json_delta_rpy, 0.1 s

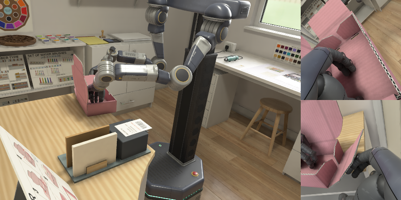R 452 -178 861, 22 80 -56, 97 -23 6, 37, tips 15 20 124, 23 72 125, 6 73 125, -10 40 66, -21 39 60. L 561 6 838, 4 -2 -100, 12 99 -1, 47, tips 15 -15 124, 24 -78 126, 6 -77 125, -9 -40 65, -21 -40 59. Base. Camera 1049 943 1389, -59 -68 -43, -78 61 10

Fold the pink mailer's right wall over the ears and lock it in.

{"right": {"position": {"x": 7.2, "y": 0.0, "z": 1.4}, "rotation": {"roll": -4.4, "pitch": -4.9, "yaw": 5.9}}, "left": {"grip": 0.54}}
